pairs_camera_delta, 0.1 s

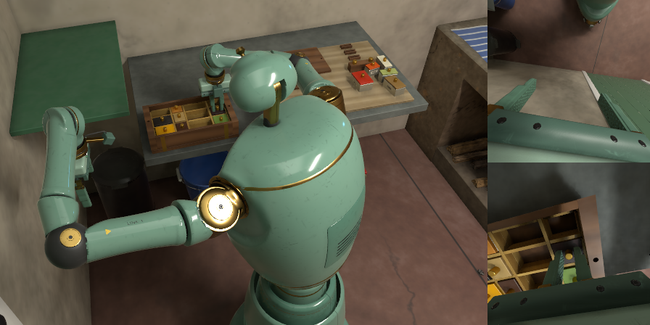R -95 -199 1660, 2 69 72, 97 -20 17, 19. L -404 58 1198, 2 70 72, 18 70 -69, 110. Base. Camera 1124, -2 -69 -72

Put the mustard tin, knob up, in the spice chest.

R: position x=+0 y=+0 z=+0 rotation rx=+0.1 ry=+0.2 rz=+0.0 grip=+8 | L: position x=+0 y=+0 z=+0 | base forward=+0 left=+0 turn_left=+0.0
